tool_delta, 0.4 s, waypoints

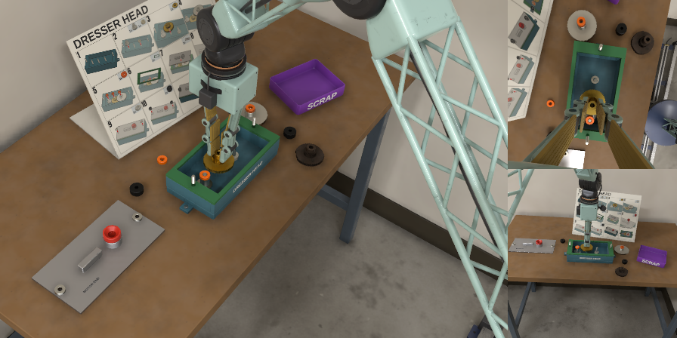R 4 1147 1089, 0 100 0, 82 0 -57, 21. Camera 1249, 5 74 67, 100 -7 0

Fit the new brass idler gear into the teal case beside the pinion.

R500500510500500500488
